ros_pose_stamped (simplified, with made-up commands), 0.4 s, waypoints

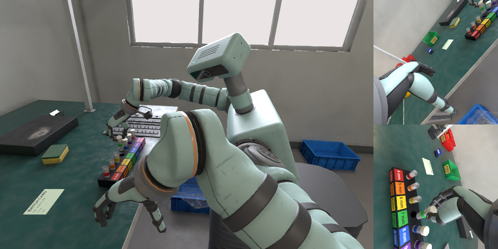R 593 53 117, 12 -22 -97, 79 61 -4, 14, tips 13 26 104, 20 52 105, 5 52 105. L 355 434 194, 0 0 -100, -100 0 0, 81, tips 13 10 103, 18 -89 104, 3 -90 105. Base. Camera 224 648 494, 17 -88 -44, -98 -19 1
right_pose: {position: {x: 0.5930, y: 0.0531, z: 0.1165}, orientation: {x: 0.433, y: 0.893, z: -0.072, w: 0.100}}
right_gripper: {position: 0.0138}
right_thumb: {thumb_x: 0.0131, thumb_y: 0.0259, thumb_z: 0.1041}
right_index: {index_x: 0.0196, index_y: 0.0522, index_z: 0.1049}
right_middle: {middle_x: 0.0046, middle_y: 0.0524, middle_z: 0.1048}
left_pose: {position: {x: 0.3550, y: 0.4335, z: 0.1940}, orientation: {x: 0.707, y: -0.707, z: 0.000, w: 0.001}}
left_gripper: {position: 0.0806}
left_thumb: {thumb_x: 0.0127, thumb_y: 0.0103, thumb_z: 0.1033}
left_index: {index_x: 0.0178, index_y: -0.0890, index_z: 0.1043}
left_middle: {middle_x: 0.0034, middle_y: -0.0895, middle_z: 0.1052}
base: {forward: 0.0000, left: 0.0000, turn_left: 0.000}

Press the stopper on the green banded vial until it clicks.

right_pose: {position: {x: 0.5935, y: 0.0529, z: 0.1173}, orientation: {x: 0.432, y: 0.894, z: -0.077, w: 0.089}}
right_gripper: {position: 0.0000}
right_thumb: {thumb_x: 0.0141, thumb_y: 0.0378, thumb_z: 0.1003}
right_index: {index_x: 0.0188, index_y: 0.0471, index_z: 0.1035}
right_middle: {middle_x: 0.0045, middle_y: 0.0457, middle_z: 0.1021}
left_pose: {position: {x: 0.3550, y: 0.4332, z: 0.1941}, orientation: {x: 0.707, y: -0.707, z: 0.000, w: 0.001}}
base: {forward: 0.0001, left: -0.0001, turn_left: -0.001}
